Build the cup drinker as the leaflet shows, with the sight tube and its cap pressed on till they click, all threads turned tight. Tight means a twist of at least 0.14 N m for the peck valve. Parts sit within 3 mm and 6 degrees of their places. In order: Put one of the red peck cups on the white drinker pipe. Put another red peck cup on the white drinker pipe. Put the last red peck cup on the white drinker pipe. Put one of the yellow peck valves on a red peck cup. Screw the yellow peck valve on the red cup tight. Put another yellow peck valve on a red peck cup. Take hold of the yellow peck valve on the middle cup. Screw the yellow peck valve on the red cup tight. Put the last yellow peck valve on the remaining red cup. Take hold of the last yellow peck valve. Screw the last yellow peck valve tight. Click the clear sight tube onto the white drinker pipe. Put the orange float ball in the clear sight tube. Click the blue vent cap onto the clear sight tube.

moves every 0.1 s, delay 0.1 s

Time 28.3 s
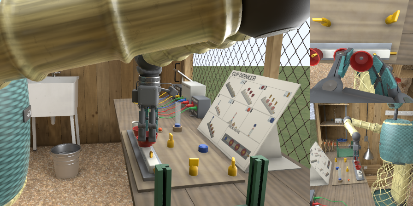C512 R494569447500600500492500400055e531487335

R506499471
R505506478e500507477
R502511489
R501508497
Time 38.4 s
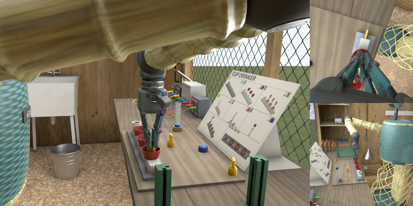C512 R496571436500600500400500492007e529486323

R501501500499551500500
R501501500499551500500
R501501500499552500500e498491502
R501501500499551500500
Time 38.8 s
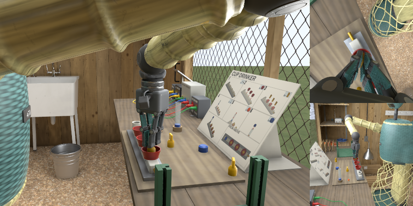C512 R496571436500600501423500563007e529482324

R500501500499551500500
R500501500499552500500e498491503
R500501500499552500500
R500501500499551501500
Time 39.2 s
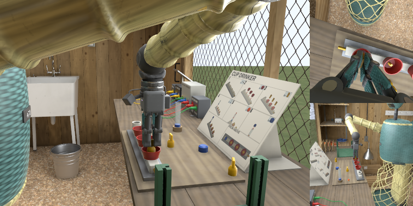C512 R496571436501600500489500599007e528478325

R500501500499551501500e497490503
R500501500499550500500
R500501500500546500500
R500501500500530500500e498495502
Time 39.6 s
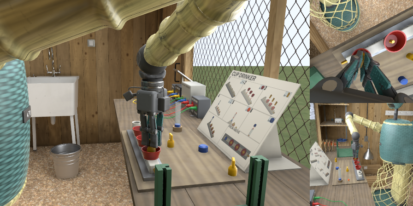C512 R496571436500600500560500580007e526473327

R500501500500515500500
R501501500500507501500
R501501500500506500500
R500501501500506500500
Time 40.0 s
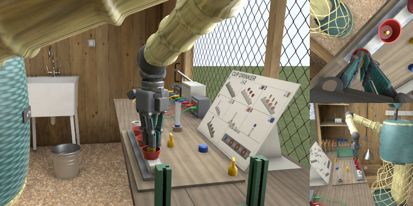C512 R496571436500600500577500564007e525471327

R501501501500506500500
R500501500500506500500
R501501500500506500500
R501501500500505500500
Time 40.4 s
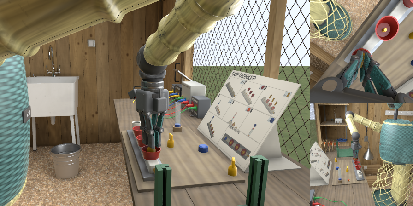C512 R496571436500600500583500555007e525470327

R501501501500505500500
R500501501500506500500e498494503
R500501501500506500500e495486505
R500501501500506500500e491477509
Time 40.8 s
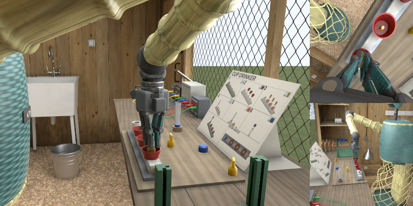C512 R496571436500600500588500548007e524468328

R498501502500505501500e480456520
R498501501499505501500e467436531
R500500501500506500500e462437533
R500500501500507499500e469454528
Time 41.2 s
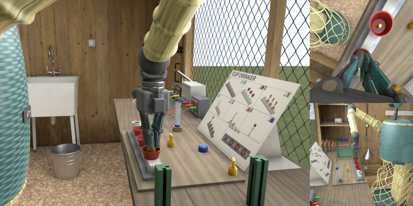C512 R496571436499600500592501540007e516450336

R501500501499507499529e476468523
R500500501499509500500e468463530
R500500501499512499500e456455540
R500498501500505499500e462464533
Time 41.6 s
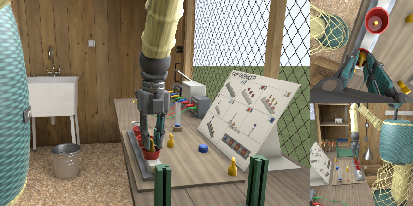C512 R497572436499600500596501527035e504433347

R500498501500493499500e479482517
R502500499500481500500e498498502
R501501499500471500500
R500500500500459500500
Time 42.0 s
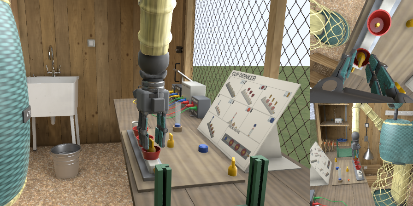C512 R497571436500600500591500542036e494424356

R499500500500449500500
R500500500501445500500
R500501500501445500500
R500500500500444500500
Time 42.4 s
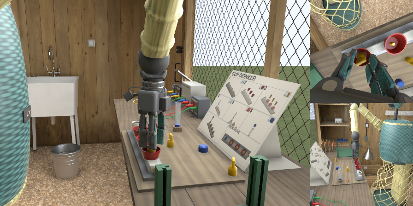C512 R497571436500600500536500593036e505433346

R499500500500445500500
R500501500500446500500
R500501500501446500500
R500500501501447500500
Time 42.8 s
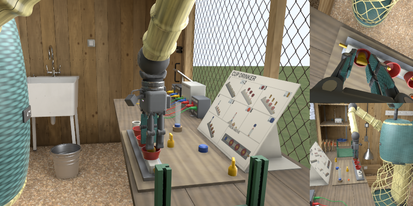C512 R497571436500600500456500590036e513445338

R499500500500448500500
R499500500500448500500
R500500500500448500500
R500501500500448500500
